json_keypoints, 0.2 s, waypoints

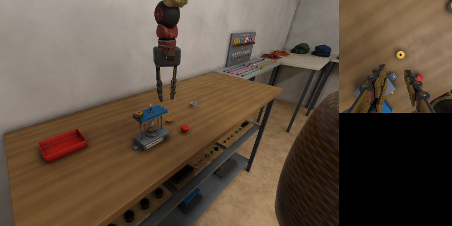R 604 215 147, 1 0 -100, -29 -96 0, 34. Camera 52 501 409, 77 -42 -49, -47 -88 1
{"arm": {"points": [602.9, 214.9, 267.4, 612.2, 240.8, 147.6, 596.7, 189.3, 147.3]}}

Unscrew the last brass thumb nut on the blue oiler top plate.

{"arm": {"points": [590.1, 240.5, 297.7, 608.9, 260.2, 177.8, 572.5, 220.7, 177.6]}}
